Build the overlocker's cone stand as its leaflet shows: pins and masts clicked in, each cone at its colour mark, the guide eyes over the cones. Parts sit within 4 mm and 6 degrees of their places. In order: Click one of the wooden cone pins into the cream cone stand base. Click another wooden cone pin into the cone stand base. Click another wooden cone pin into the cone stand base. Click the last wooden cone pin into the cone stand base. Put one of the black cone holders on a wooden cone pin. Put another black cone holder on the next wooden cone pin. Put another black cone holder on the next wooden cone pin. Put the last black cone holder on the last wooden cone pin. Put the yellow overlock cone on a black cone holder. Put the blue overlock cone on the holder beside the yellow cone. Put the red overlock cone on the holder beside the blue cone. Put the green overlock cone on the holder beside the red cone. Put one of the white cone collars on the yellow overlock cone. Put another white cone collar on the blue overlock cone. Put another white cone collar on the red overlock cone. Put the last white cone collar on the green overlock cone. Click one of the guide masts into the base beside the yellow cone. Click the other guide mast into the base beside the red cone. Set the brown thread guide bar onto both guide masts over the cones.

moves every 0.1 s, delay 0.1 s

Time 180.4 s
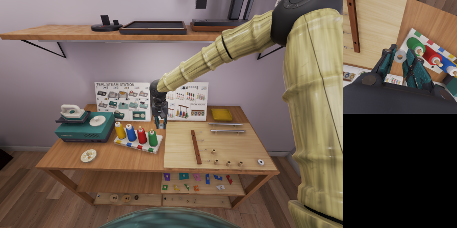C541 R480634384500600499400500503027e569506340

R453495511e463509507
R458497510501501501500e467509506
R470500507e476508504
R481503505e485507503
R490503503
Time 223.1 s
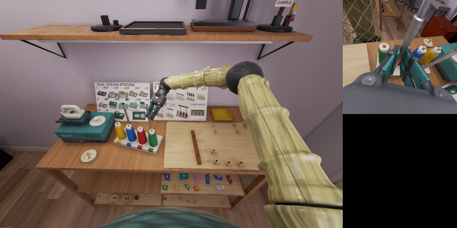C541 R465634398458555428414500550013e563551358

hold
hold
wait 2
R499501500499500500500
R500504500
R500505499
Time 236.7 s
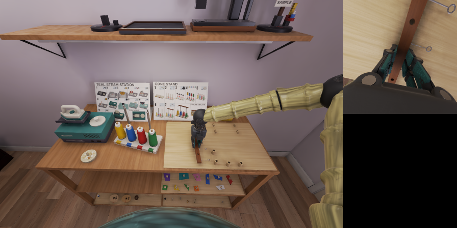C541 R538672380500600501600500503023e631550334

R496448501500517499500e503472489
R493449501499518499500e500474491
R491451503499518500500e498475492
R489454504499518500500e495475494
R487457504500518500500e492476496
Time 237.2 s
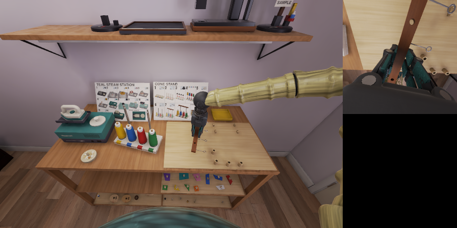C541 R535645380500600500596500472023e632536329

R484459505500519500500e489477498
R481462506500519500500e486478500
R479465506500518500500e482479502
R476468508500518499500e478480505
R472471509500518500500
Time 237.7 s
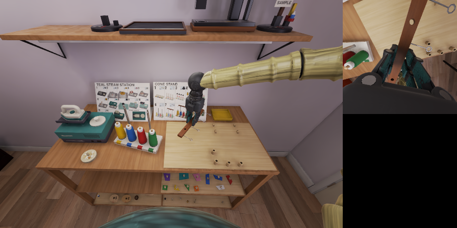C541 R526623383500600500580500440023e626523328

R468476510500518500500
R466481510500518500500
R464486511500518500500e466489512
R462491512501518500500e465493514
R461494512501518500500e463493514
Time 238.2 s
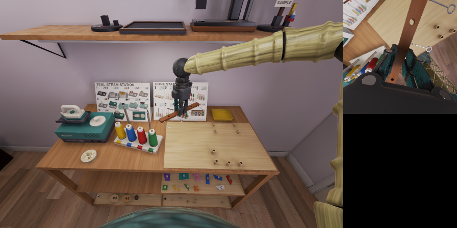C541 R508610388500600500554500416023e609514333

R460495512500518500500e461493512
R460495512500518500500e460494511
R459495512501518500500e460495510
R458495513501518501500e459496509
R457496513501518501500e457498509
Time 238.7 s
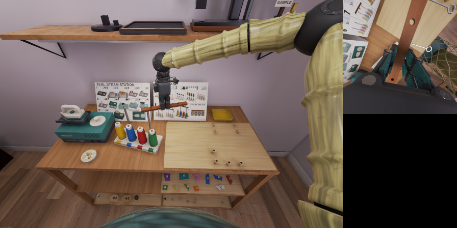C541 R486608395501600500522499402023e586510340

R455495514501518500500e454499508
R453496514501517500500e452501508
R454499514501516500500e454504507
R458501513501515500500e458506505
R469503510501511501500
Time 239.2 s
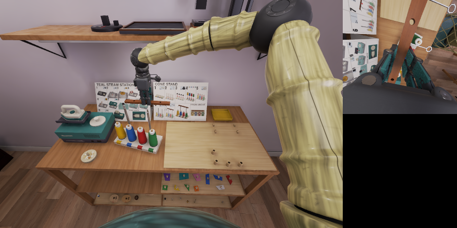C541 R461606402501600500488500401023e561511344

R481504506501506501500
R491504503501503501500
R496503501501502500500
R498503501500501500500
R499502500
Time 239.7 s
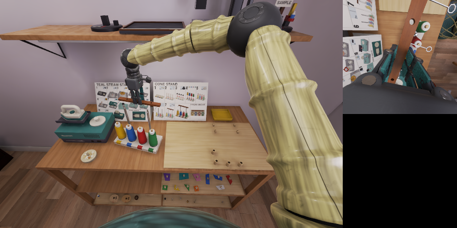C541 R450608405500600501476501403023e549513345

hold
hold
hold
hold
R494501495
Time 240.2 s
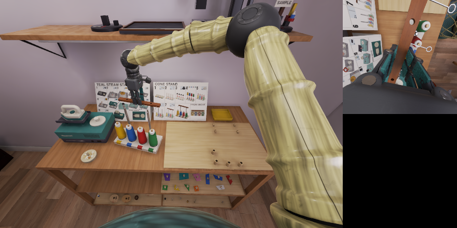C541 R450609405500600500475500403023e549514345

R490502491
R489502491
R492502493
R495503495
R496504496
